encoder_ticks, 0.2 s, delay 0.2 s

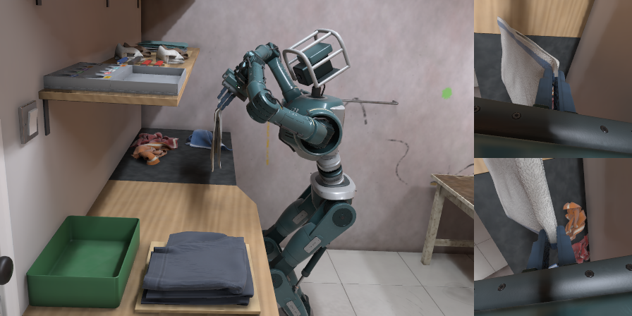R joints 149 31 -109 115 -74 77 -12, 417 -90 1156, 57 0 -82, 82 1 57, 12. L joints 115 35 -71 116 89 -100 -10, 418 92 1158, 57 -9 -82, 82 1 57, 5. Torso joints 328. Base. Camera 434 1847 1516, -5 -95 -31, -100 3 6
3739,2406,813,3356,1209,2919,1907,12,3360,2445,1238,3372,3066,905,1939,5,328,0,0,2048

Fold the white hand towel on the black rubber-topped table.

3739,2406,813,3357,1209,2920,1907,7,3360,2446,1238,3373,3065,904,1938,0,328,0,0,2048
